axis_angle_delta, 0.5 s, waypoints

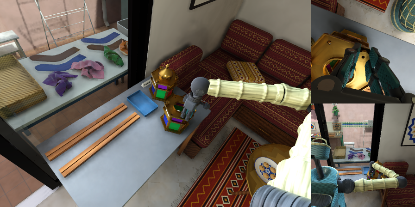R 525 -483 194, 0 0 -100, -19 98 0, 21. Base. Camera 278 83 948, 42 -48 -77, -63 -76 13

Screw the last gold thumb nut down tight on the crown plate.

position: 0.0 0.0 0.0; rotation: 0.00 0.00 -1.00 57.9; gripper: 2.0
base: 0.0 0.0 0.0
